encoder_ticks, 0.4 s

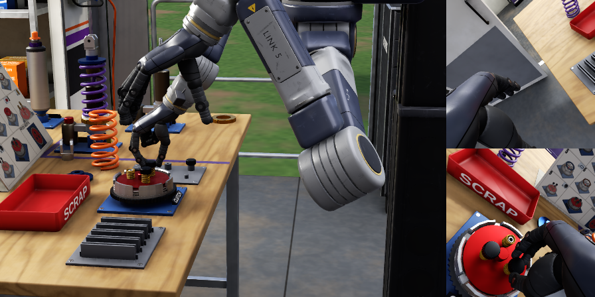R joints 35 97 -127 112 36 -53 105, 463 -138 89, 0 0 -100, 100 1 0, 17, tips 14 30 124, 24 63 125, 6 62 124, -10 40 59, -21 40 54. L joints -85 -66 143 127 86 -111 15, 304 369 328, 0 0 -100, -100 0 0, 96, tips 15 12 123, 21 -106 124, 4 -106 125, -13 -107 122, -28 -104 102. Torso joints 565. Base. Camera 61 1433 603, 14 -95 -29, -99 -15 -1
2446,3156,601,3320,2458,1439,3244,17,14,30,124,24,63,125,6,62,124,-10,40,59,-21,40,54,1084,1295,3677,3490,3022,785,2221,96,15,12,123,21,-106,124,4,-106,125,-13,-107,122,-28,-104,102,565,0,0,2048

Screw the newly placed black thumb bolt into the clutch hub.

2279,3050,729,3177,2691,1010,3612,3,16,38,122,24,60,124,6,61,124,-10,42,56,-21,41,52,1081,1291,3679,3488,3024,784,2223,96,15,12,123,21,-106,124,4,-106,125,-13,-107,122,-28,-104,102,564,0,0,2048
